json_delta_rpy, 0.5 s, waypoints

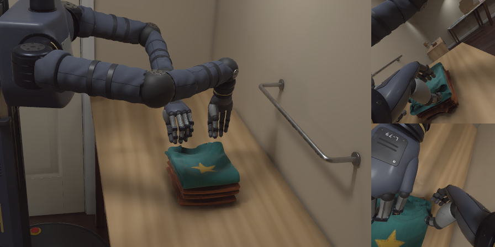R 579 -78 128, 0 -44 -90, 1 90 -44, 45, tips 15 17 124, 21 77 125, 4 77 125, -12 77 122, -27 79 109. L 453 -110 121, 12 -43 -89, -24 86 -45, 45, tips 15 -17 124, 21 -76 125, 4 -77 125, -13 -77 121, -27 -79 109. Camera 378 -1441 864, 7 89 -46, 100 -4 7

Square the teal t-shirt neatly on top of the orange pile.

{"right": {"position": {"x": 0.5, "y": -6.7, "z": 0.6}, "rotation": {"roll": -1.4, "pitch": 0.0, "yaw": -0.5}, "grip": 0.48, "thumb": {"thumb_x": 0.1, "thumb_y": -0.3, "thumb_z": 0.0}, "index": {"index_x": 0.0, "index_y": 0.1, "index_z": 0.0}, "middle": {"middle_x": 0.0, "middle_y": 0.1, "middle_z": 0.0}, "ring": {"ring_x": 0.0, "ring_y": 0.1, "ring_z": 0.0}, "little": {"little_x": 0.0, "little_y": 0.2, "little_z": 0.0}}, "left": {"position": {"x": -0.3, "y": -9.0, "z": 0.2}, "rotation": {"roll": -1.5, "pitch": -0.4, "yaw": 0.3}, "thumb": {"thumb_x": -0.2, "thumb_y": -0.1, "thumb_z": 0.0}, "index": {"index_x": 0.0, "index_y": -0.1, "index_z": 0.0}, "middle": {"middle_x": 0.0, "middle_y": 0.7, "middle_z": -0.1}, "ring": {"ring_x": 0.0, "ring_y": 0.4, "ring_z": 0.0}, "little": {"little_x": 0.0, "little_y": 0.5, "little_z": -0.1}}}
